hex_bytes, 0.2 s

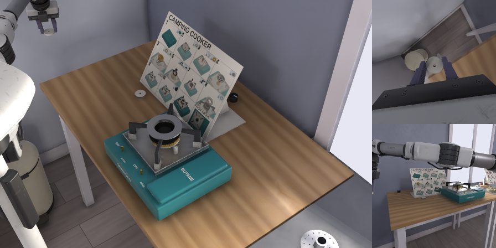R -547 928 1495, -4 98 20, 98 0 20, 40. Base. Camera 1089, 0 70 72, 100 1 0

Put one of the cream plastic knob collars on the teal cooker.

800800800800800800BA678880B829
